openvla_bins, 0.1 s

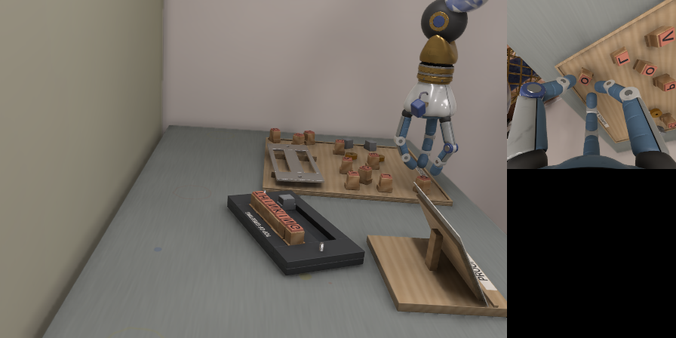R 308 -13 987, -6 95 32, -49 -30 82, 25, tips 0 -34 146, 11 7 147, -11 7 147. Base. Camera 347, 6 -94 -32

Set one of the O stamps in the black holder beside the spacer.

128 132 129 128 127 128 45 128 128 128 128 128 128 128 128 128 128 128 128
